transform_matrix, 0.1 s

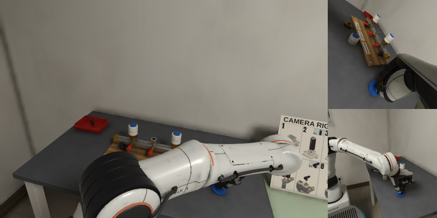R 512 -427 43, 15 -6 -99, 87 49 10, 10, tips 21 50 176, 33 81 178, 9 81 177, -14 58 85, -31 58 77. Base. Camera -55 -201 595, 90 0 -44, 4 -100 8
matrix: -0.478 0.866 0.147 0.512 0.870 0.490 -0.059 -0.427 -0.123 0.100 -0.987 0.043; gripper: 0.010; thumb: 0.021 0.050 0.176; index: 0.033 0.081 0.178; middle: 0.009 0.081 0.177; ring: -0.014 0.058 0.085; little: -0.031 0.058 0.077
base: 0.000 0.000 0.000

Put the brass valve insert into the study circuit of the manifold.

matrix: -0.478 0.866 0.147 0.512 0.870 0.490 -0.059 -0.427 -0.123 0.100 -0.987 0.045; gripper: 0.000; thumb: 0.022 0.054 0.175; index: 0.033 0.080 0.177; middle: 0.009 0.080 0.177; ring: -0.015 0.060 0.084; little: -0.030 0.058 0.077
